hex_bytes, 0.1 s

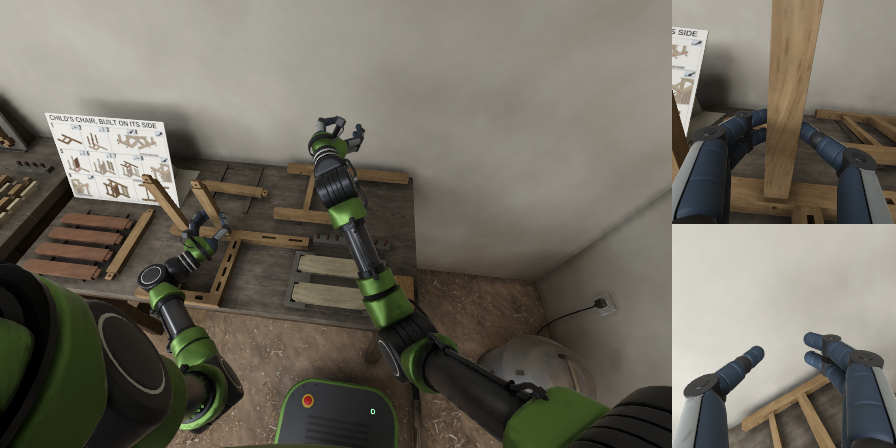R 27 461 632, 39 16 91, 87 26 -42, 43, tips 0 -31 145, 12 30 147, -12 30 147. L -372 695 513, 10 0 100, 100 0 -10, 27, tips 0 22 144, 12 -22 146, -12 -23 146. Base. Head 8 55. Camera 1630, 0 82 57, 100 0 0

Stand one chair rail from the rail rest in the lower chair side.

800800800800800800A8D8008008008008008008008008007FC800804800800800E61800800800800800800800800800800800800800800
